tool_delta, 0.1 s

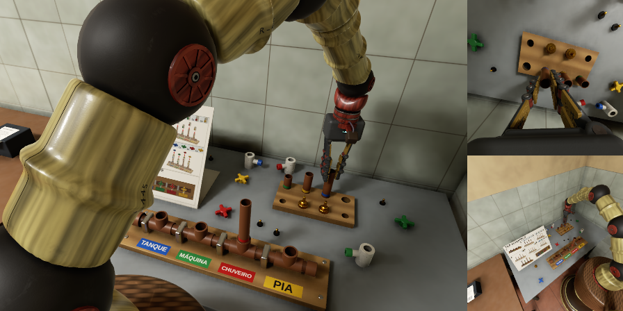R 293 530 691, 0 100 -1, -100 0 4, 23. Base. Camera 638, 1 57 82, 100 -2 0

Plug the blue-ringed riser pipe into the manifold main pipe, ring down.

R500500479500500500477 B500500500
